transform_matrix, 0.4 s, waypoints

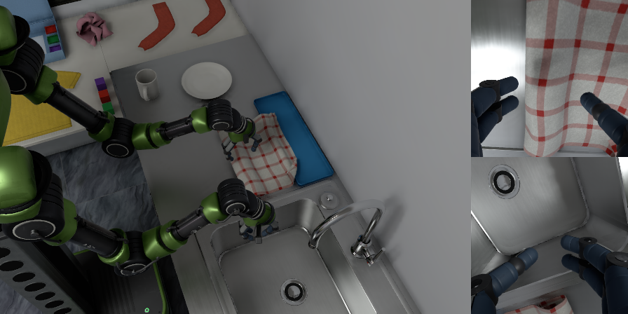R 582 -272 91, 0 0 -100, -96 29 0, 25, tips 0 -21 145, 12 21 147, -12 20 147. L 645 34 70, 0 0 -100, 100 0 0, 67, tips 0 43 145, 12 -42 147, -12 -41 147. Base. Camera 335 -793 1334, 18 53 -83, 94 -34 -1
right matrix: -0.291 -0.957 -0.002 0.582 -0.957 0.291 0.003 -0.272 -0.002 0.003 -1.000 0.091; gripper: 0.025; thumb: 0.000 -0.021 0.145; index: 0.012 0.021 0.147; middle: -0.012 0.020 0.147
left matrix: 0.002 1.000 -0.004 0.645 1.000 -0.002 0.000 0.034 0.000 -0.004 -1.000 0.070; gripper: 0.067; thumb: 0.000 0.043 0.145; index: 0.012 -0.042 0.147; middle: -0.012 -0.041 0.147
base: 0.000 0.000 0.000

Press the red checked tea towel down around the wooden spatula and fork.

right thumb: 0.000 -0.022 0.146; index: 0.012 0.020 0.147; middle: -0.012 0.021 0.146
left matrix: 0.003 1.000 -0.004 0.638 1.000 -0.003 0.000 0.037 0.000 -0.004 -1.000 0.017; gripper: 0.068; index: 0.012 -0.041 0.146; middle: -0.012 -0.041 0.146
